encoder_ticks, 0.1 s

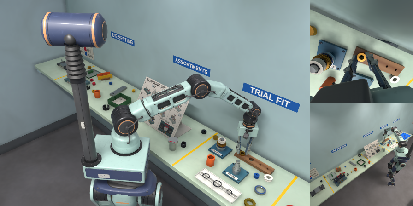R joints 68 65 -3 59 4 55 -68, 263 -606 42, 1 0 -100, -5 -100 0, 32. Torso joints 420. Base. Camera -936 -235 1089, 84 9 -53, 10 -99 0
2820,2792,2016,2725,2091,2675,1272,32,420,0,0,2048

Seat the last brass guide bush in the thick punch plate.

2820,2779,2016,2730,2091,2682,1272,0,420,0,0,2048
